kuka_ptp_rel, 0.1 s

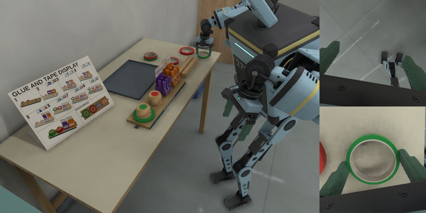R joints 100 144 -109 124 80 -66 -64, 37 -598 35, -5 -3 -100, -71 70 1, 86. L joints 125 73 -78 125 99 -102 -134, 395 341 286, 20 1 -98, -12 -99 -3, 110. Torso joints 457. Base. Camera 779 807 833, -21 -74 -64, -96 29 -3

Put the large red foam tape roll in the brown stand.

R: PTP_REL {A1 -0.71, A2 -0.60, A3 -0.67, A4 -0.25, A5 -0.17, A6 1.23, A7 0.37}
R: GRIP(85.7)
L: PTP_REL {A1 -0.05, A2 0.01, A3 -0.04, A4 0.01, A5 -0.03, A6 0.04, A7 -0.01}
